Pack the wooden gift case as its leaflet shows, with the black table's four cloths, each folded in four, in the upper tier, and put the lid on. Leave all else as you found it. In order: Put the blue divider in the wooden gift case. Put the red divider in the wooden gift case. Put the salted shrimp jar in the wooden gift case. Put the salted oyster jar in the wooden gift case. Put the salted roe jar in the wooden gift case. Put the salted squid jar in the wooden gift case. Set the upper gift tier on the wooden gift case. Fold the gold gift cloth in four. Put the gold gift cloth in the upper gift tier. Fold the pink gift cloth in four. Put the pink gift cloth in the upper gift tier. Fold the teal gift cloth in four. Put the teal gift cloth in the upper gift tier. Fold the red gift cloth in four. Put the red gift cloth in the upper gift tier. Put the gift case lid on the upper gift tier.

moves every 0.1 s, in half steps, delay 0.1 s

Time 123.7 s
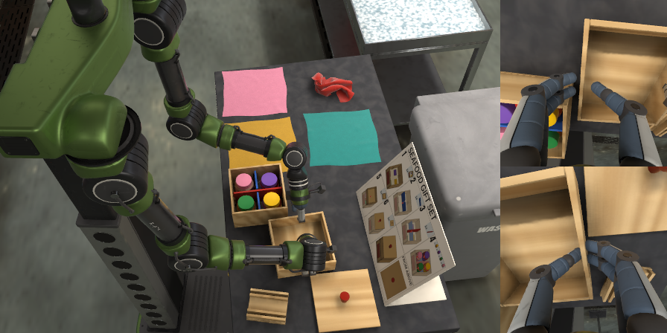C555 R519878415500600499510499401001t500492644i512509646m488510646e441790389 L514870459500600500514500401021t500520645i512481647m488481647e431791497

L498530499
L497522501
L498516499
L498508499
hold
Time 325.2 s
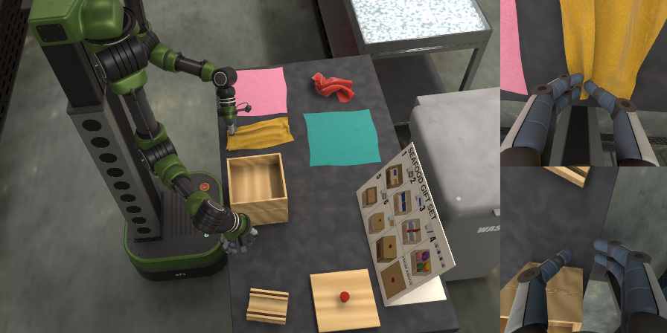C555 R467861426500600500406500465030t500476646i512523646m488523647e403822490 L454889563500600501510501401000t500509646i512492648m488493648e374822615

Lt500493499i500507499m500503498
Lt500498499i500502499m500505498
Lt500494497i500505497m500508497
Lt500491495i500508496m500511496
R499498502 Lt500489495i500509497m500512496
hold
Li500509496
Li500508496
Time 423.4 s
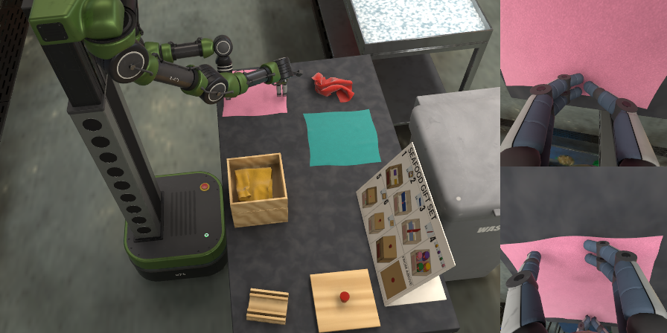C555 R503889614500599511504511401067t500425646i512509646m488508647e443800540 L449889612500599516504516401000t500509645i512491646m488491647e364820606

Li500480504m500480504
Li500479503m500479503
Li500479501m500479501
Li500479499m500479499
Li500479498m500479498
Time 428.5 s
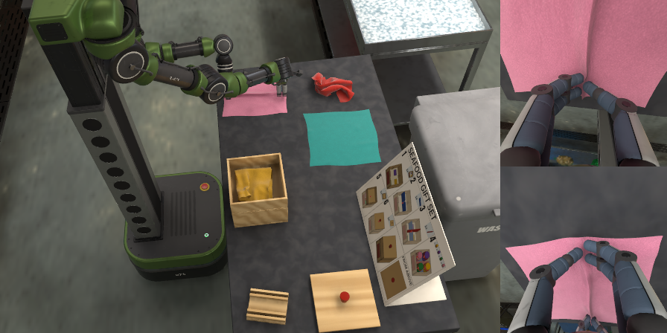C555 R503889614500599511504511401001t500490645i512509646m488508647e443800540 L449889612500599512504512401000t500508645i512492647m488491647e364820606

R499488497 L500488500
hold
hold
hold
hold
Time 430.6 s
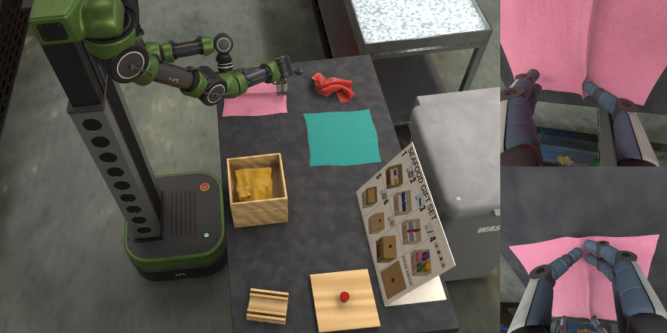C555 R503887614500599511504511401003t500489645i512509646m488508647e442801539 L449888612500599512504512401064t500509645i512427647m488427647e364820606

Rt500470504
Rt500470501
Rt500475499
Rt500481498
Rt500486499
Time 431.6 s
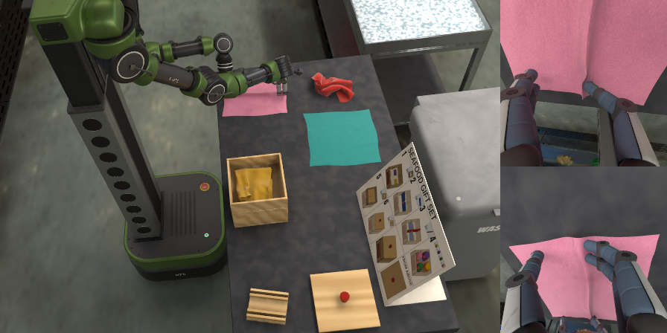C555 R503887614500599511504511401062t500429647i512509646m488508647e442801539 L449888612500599512504512401066t500509645i512426647m488426647e364820606

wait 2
R498502499498500499500 L499502497
R498504499494500500500 L499506497
R498508499490500498500 L499510497
R498508499487500500500 L498510499
hold
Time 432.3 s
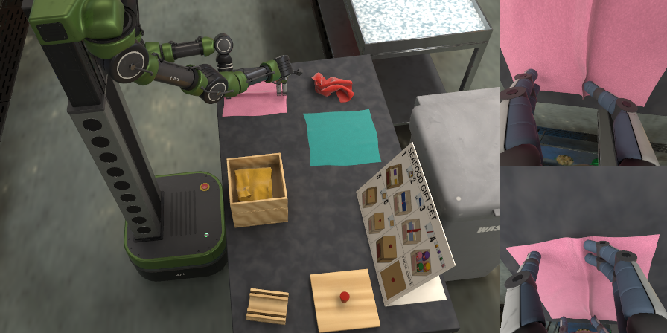C555 R503888614500600508504508400067t500425645i512509646m488508647e443799540 L449889612499599512504512401066t500509645i512426647m488426647e365820606

hold
hold
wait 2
Rt500504500
Rt500510502
Rt500528506
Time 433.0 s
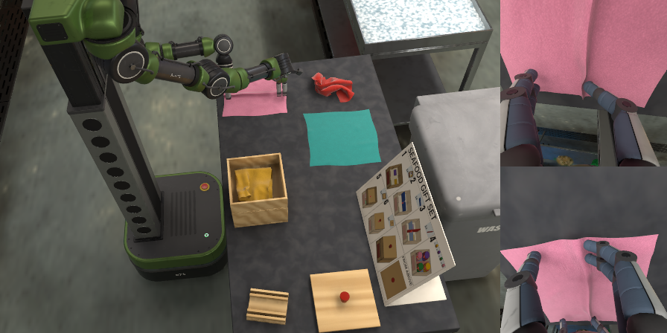C555 R503889614500600505504505400066t500426645i512509646m488508647e445797543 L449889612500599512504512401065t500508645i512426647m488426647e365820606

Rt500531505
Rt500531502
Rt500531499
Rt500530496
Rt500527495
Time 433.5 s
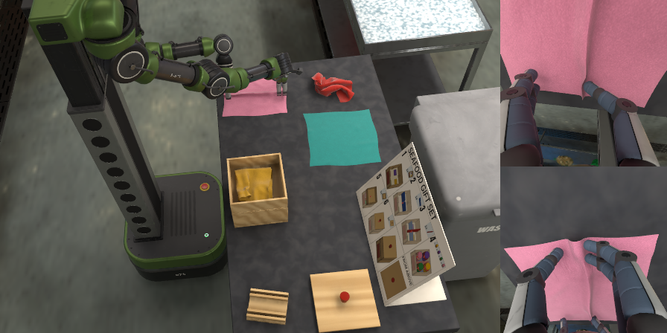C555 R503889615500600505504505400028t500463651i512509646m488508647e445797543 L449889612500599512504512401065t500509645i512426647m488426647e365820606

hold
Rt500510497
hold
hold
Li500502500
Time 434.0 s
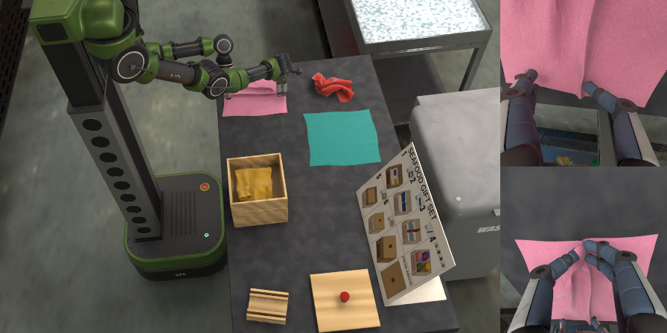C555 R503889614500600505504505400001t500490646i512508646m488508647e445797543 L449889612500599512504512401065t500509645i512427647m488426647e365820606

Li500503500m500502500
Li500518505m500516505
Li500521505m500521506
Li500521504m500521505
Li500522502m500522503
Li500521501m500522502
Li500521499m500522500
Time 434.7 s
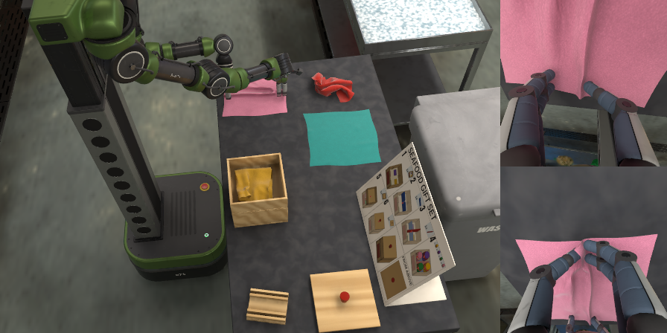C555 R503889614500600505504505400001t500490646i512508646m488508647e445797543 L449889612500599512504512401040t500509645i512452652m488450653e365820606

Li500521498m500521499
Li500521496m500521498
Li500520495m500521497
Li500514496m500521497
Lm500521497
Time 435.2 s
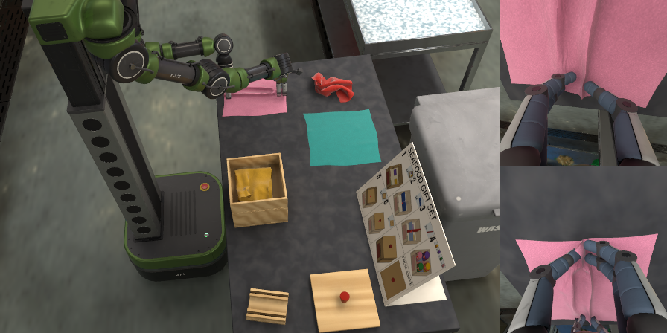C555 R503889615500600505504505400001t500490645i512508646m488508647e445797543 L449889613500599513504513401020t500509645i512481650m488463654e365820606

Lm500521496
Rt500504500i500496500m500496500 Lm500521496
Rt500505500m500495500 Li500501500m500520496
Rt500505500i500495500m500495500 Lm500519495
Rt500507499i500494499m500494499
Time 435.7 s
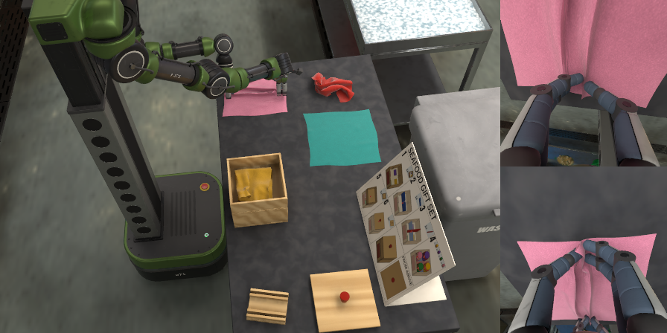C555 R503889615500600505504505400000t500492646i512508647m488507647e445797543 L449889613499599514504514401010t500509645i512491647m488473652e365820606

Rt500502499i500493499m500493499 Lm500517495
Rt500505497i500496498m500495498
Rt500509496i500493497m500493497 L497504497
Rt500513495i500492496m500491496
Rt500513494
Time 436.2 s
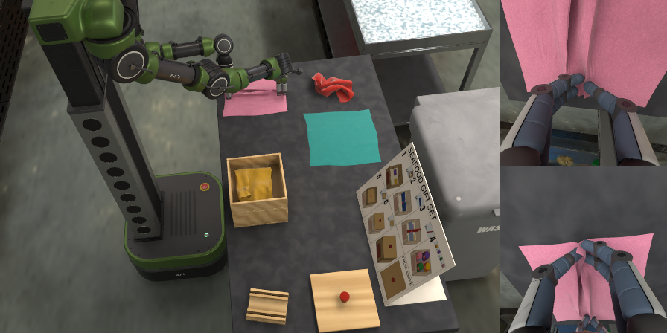C555 R503889614500600505504505400000t500492647i512506647m488506648e445797543 L449889612500599513504513401003t500509645i512492647m488485648e365820606

hold
Ri500491496
Rt500512495m500490496
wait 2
L501500498
L504496500
L509492499
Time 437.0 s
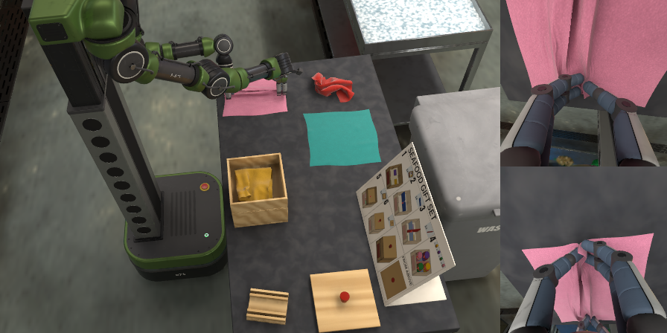C555 R503889614500600505504505400000t500493646i512505647m488506648e445797543 L449889612500599512504512401000t500508645i512492647m488489647e365820606

L511488500498500499500
hold
hold
hold
hold
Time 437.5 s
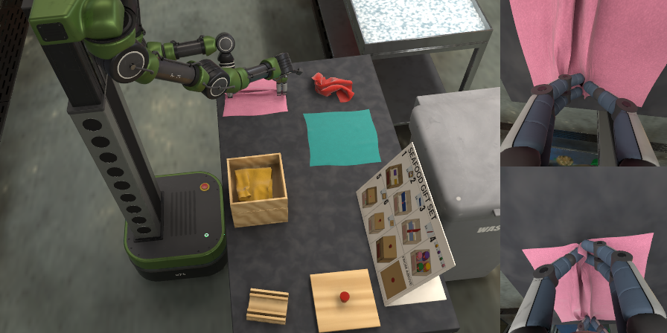C555 R503889614500600505504505400000t500493646i512505647m488506648e445797543 L451887612500599512504512401000t500509645i512492647m488492647e366821606

Li500491499m500491499
Li500487501m500487501
Li500480505m500480505
Li500480504m500480504
Li500479502m500479502
Li500479501m500479501
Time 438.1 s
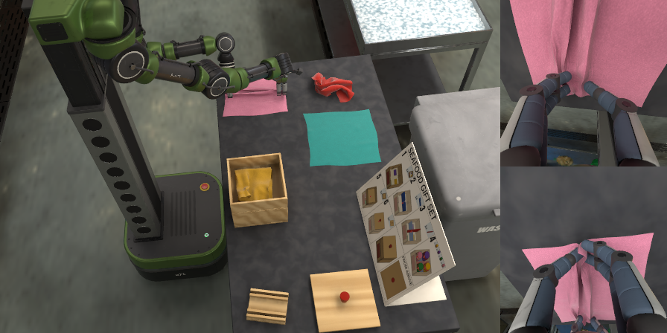C555 R503889614500600505504505400000t500493646i512505647m488506648e445797543 L451887612500599512504512401021t500509645i512471650m488470650e366821606

Li500479499m500479499
Li500479498m500479498
Li500480497m500481497
Lm500486498
Li500489498m500490498
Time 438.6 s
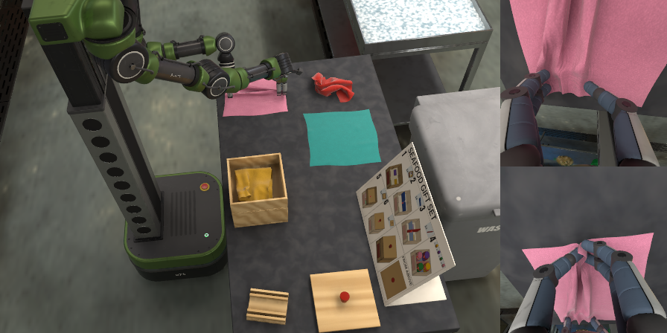C555 R503889614500600505504505400000t500493646i512505647m488506648e445797543 L451888612500599512504512401052t500509645i512440649m488440649e366821606

Li500492499m500492499
Li500493499m500493499
Li500494499m500494499
Li500496499m500496499
hold
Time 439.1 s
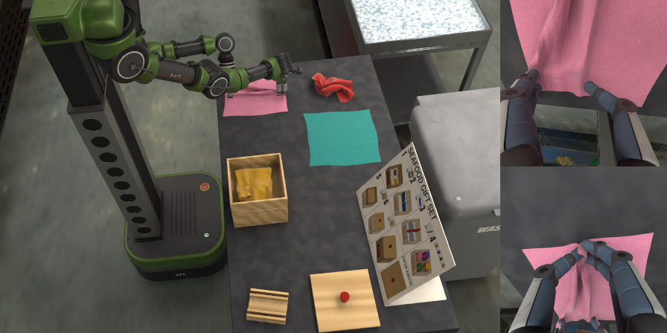C555 R503889614500600505504505400000t500493646i512505647m488506648e445797543 L451888612500599512504512401064t500509645i512427647m488427647e366821606

L498502499
L498506499
L498510499
L499510497
hold
hold
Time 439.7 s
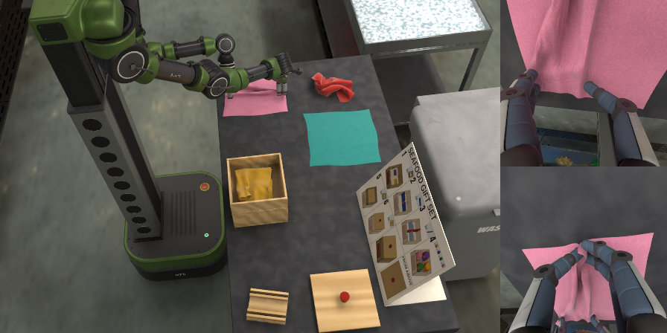C555 R503889614500600505504505400000t500493646i512505647m488506648e445797543 L451889612500599512504512401065t500509645i512426647m488426647e366821606

hold
Li500502499m500502499
Li500509502m500509502
Li500521506m500521506
Li500521505m500521505
Li500521503m500521503
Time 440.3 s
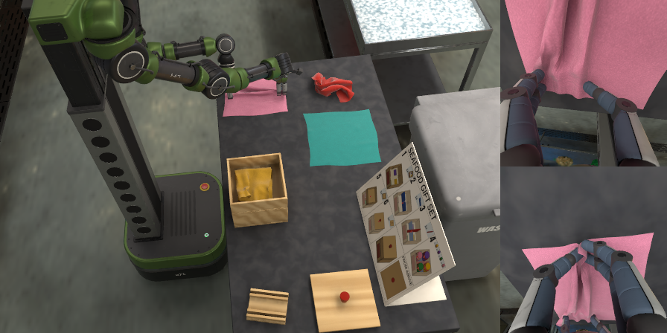C555 R503889614500600505504505400000t500493646i512505647m488506648e445797543 L451889612500599511504511401051t500508645i512439650m488439650e366821606

Li500521502m500521502
Li500521500m500521500
Li500521499m500521499
Li500521498m500521498
Li500521496m500521496
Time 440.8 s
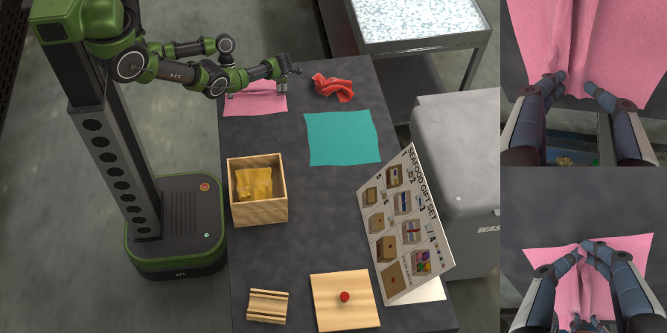C555 R503889614500600505504505400000t500493646i512505647m488506648e445797543 L451889612500599512504512401027t500509645i512466652m488464652e366821606

L499504497i500520495m500521496
Li500516495m500520495
hold
Li500504499
hold
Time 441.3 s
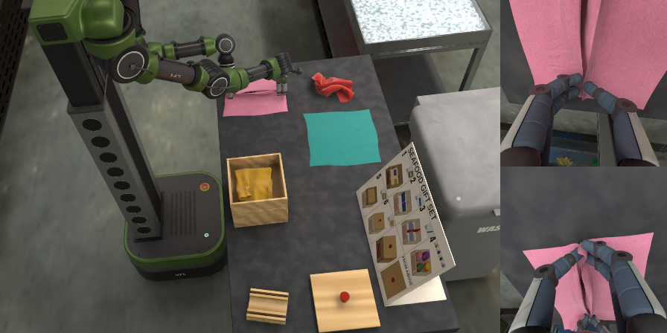C555 R503889614500600505504505400000t500493646i512505647m488506648e445797543 L451889612500599512504512401001t500508645i512490647m488489647e366821606

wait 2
Lt500497501i500506500m500506500
hold
Lt500499500i500506499m500507499
Lt500501500i500503499m500509499
Lt500496498i500507497m500506497
Lt500492497i500509496m500508496
Lt500489496i500510496m500509495
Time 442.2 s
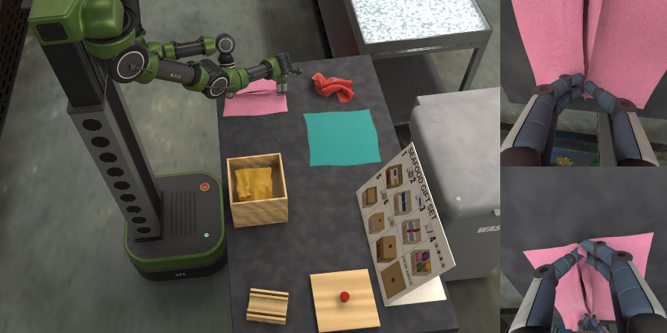C555 R503889614500600505504505400000t500493646i512505647m488506648e445797543 L451889613500599512504512401000t500509646i512492648m488493649e366821606

hold
hold
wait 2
R498498499 L498502499
R498494499 L498498499
R498488499 L498492499
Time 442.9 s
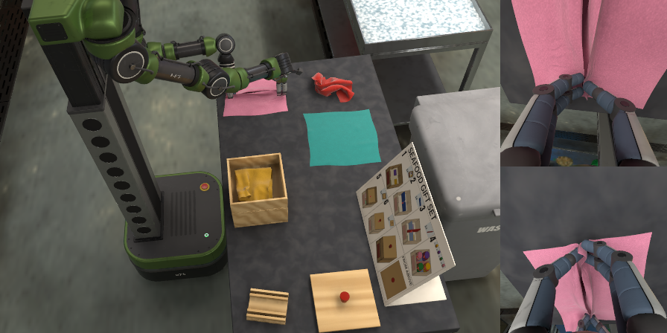C555 R503889614500600505504505400000t500493646i512505647m488506648e445797543 L451889612500599512504512401000t500508646i512492648m488494647e366821606

R499482497 L496484499
R499476497 L496478499t500491496
R497476497 L497476497
R497480497 L499480497
R498486499 L499486497
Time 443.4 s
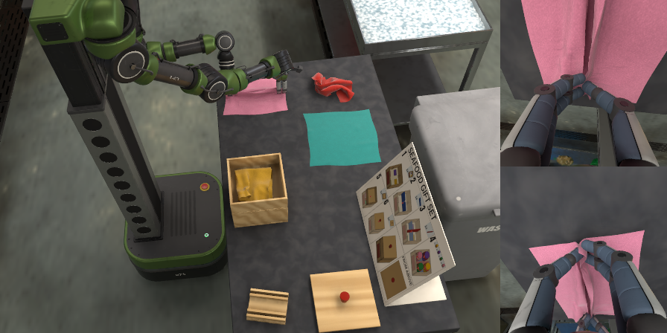C555 R503885614500600505504505400000t500493646i512505647m488506648e443800541 L451885612500599512504512401000t500506645i512494647m488495647e366821606

hold
hold
hold
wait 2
R497492497 L497492497497500501500
R497484497498500499500 L497484497496500500500
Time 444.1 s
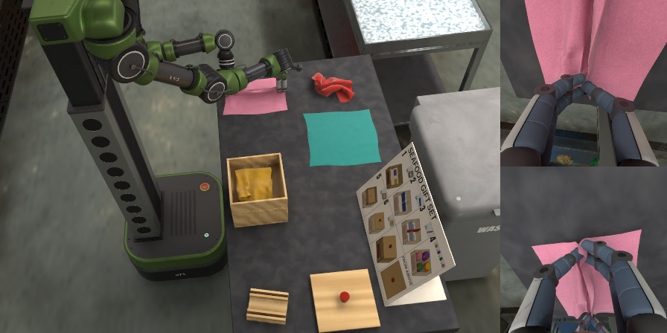C555 R503884615500600505504505400000t500493646i512505647m488506648e442800540 L451884612500599512504512401000t500506645i512494647m488495647e366821606

R495472496 L495472496492498499500
R491460495496500500500 L492462497489498500500
R489452494494500500500 L491452495487498500500
R488446493494498500500 L490446492487498500500
R486444491 L487444489490496498500
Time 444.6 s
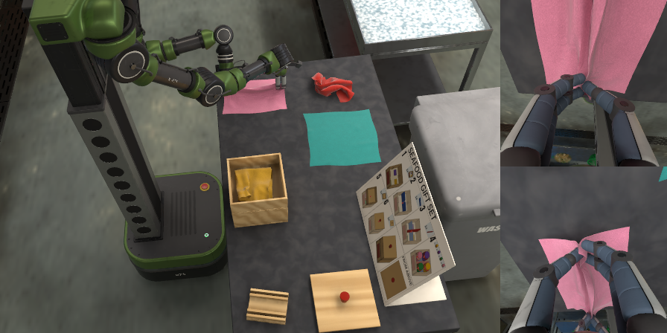C555 R502879614500600503504503400000t500493646i512505647m488506648e440802539 L450879612499600506505506400000t500506645i512494647m488495647e366821605

R484444490497496501500 L486446486492496499500
R483444489498496499500 L485446484496496500500
R481448487498496499500 L483448483
R480450486 L480448480500496500500
R478450484500496500500 L479450477500496500500
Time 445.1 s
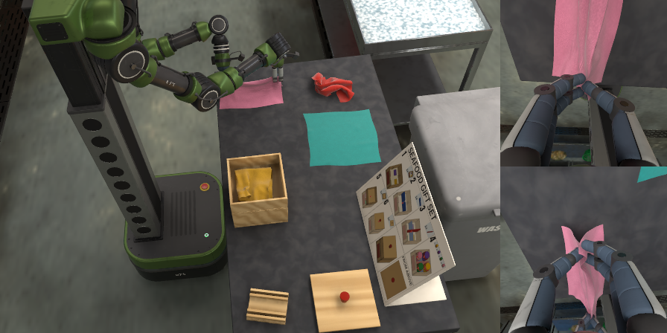C555 R499867612501600500507500400000t500493646i512505647m488506648e436806536 L447867609500600500507500400000t500506645i512494647m488495647e363820604

R475452480 L478454473500496500500
R474456478500496500500 L477456470
R475460476 L475460469500498500500
R477464476499498502500 L477464470500498500500
R480472480499498502500 L481472476
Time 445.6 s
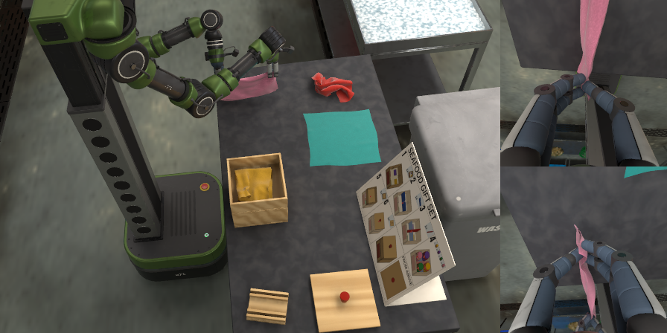C555 R494857609501600500509500400000t500493646i512505647m488506648e432809533 L443857604500600500509500400000t500506645i512494647m488495647e358819604

R486480486 L485480482
R493488491
hold
R497498497
hold
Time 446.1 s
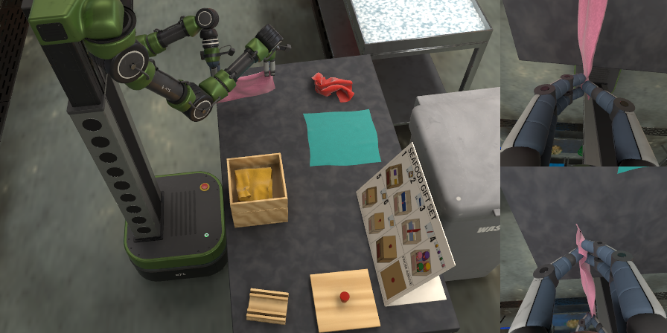C555 R491853606500600500510500400000t500493646i512505647m488506648e430811531 L440853601500600500510500401000t500506645i512494647m488495647e356818605

hold
hold
hold
hold
hold
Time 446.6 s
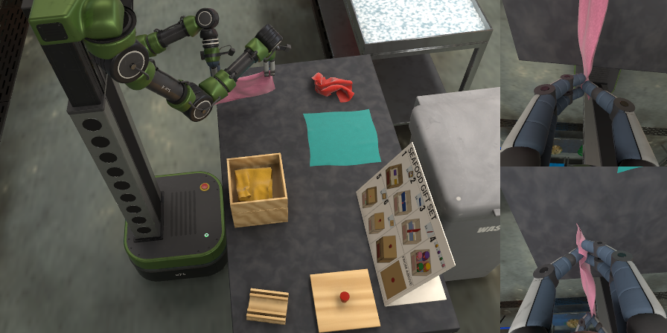C555 R491853606500600500510500400000t500493646i512505647m488506648e430811531 L440853601500600500510500401000t500506645i512494647m488495647e356818605

hold
hold
hold
hold
hold
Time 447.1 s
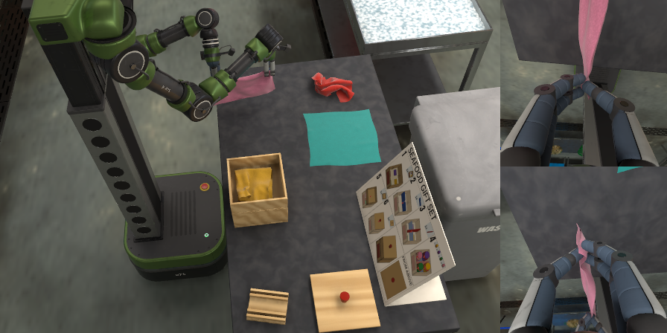C555 R491853606500600500510500400000t500493646i512505647m488506648e430811531 L440853601500600500510500401000t500506645i512494647m488495647e356818605

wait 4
R496504494 L498504493
R495510490 L496508488
R495520479 L496518477
R498526470 L495526468
R499532461503498499500 L496534458503500499500
R500534455504498500500 L498534454
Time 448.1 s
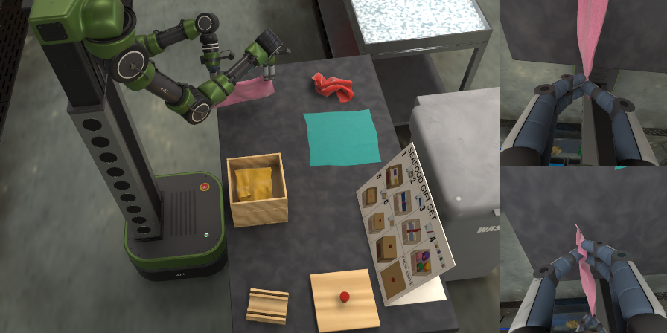C555 R491857603500600500510500400000t500493646i512505647m488506648e429812529 L440856597500600500510500401000t500506645i512494647m488495647e354817606

R501534451506500500500 L502534449504498500500
R502532448506500500500 L502532448504500500500
R505530446506500500500 L505532446506500500500
R505530446506500500500 L505530446506500500500
R505530446506500500500 L505530446506500500500
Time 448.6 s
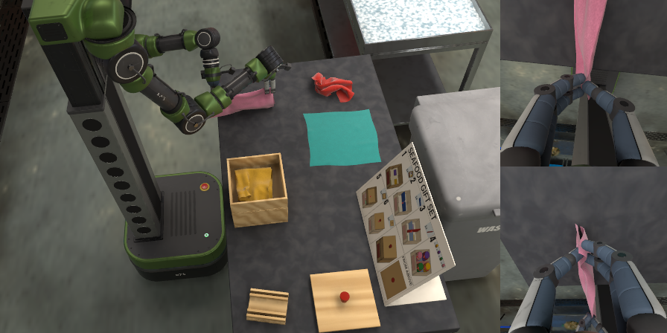C555 R491864593500600504511504401000t500493646i512505647m488506648e425816522 L440864587499600504510504401000t500506645i512494647m488495647e353817614

R505534446506500502500 L504532448506500500500
R504534448506500500500 L504534448506500500500
R503536450508500501500 L503534450506500500500
R503536450508500501500 L503536450506500500500
R505538451508500501500 L503538452506500500500
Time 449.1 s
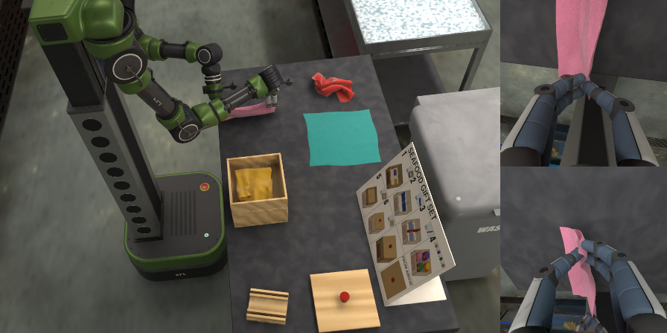C555 R492871582499600510511510401000t500493646i512505647m488506648e421818515 L441871576499600510510510401000t500506645i512494647m488495647e359818620

R505538453508500501500 L505538451508500501500
R505538453508500501500 L505538451508500501500
R505538451508500501500 L505536451508500501500
R505536451510500502500 L505534451508500501500
R504534448510500502500 L506532449508500501500
